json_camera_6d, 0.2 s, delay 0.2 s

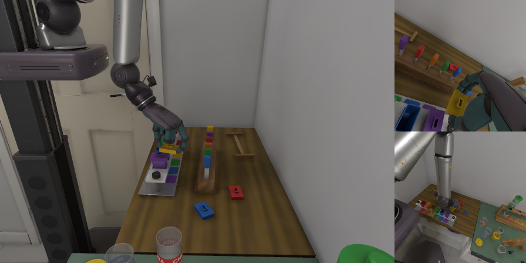R -81 43 741, -1 91 41, 96 12 -24, 48, tips 15 16 124, 23 79 125, 6 79 125, -10 42 57, -22 42 51. Camera 493, 1 -91 -42
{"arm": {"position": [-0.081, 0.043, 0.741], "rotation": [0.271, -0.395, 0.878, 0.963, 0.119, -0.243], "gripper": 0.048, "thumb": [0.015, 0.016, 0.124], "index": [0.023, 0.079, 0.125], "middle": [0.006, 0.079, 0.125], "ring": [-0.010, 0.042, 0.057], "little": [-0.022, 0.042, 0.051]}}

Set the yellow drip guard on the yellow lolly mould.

{"arm": {"position": [-0.099, -0.019, 0.844], "rotation": [0.075, -0.414, 0.907, 0.997, 0.041, -0.064], "gripper": 0.033, "thumb": [0.016, 0.039, 0.119], "index": [0.023, 0.067, 0.123], "middle": [0.005, 0.065, 0.122], "ring": [-0.011, 0.042, 0.057], "little": [-0.021, 0.042, 0.051]}}
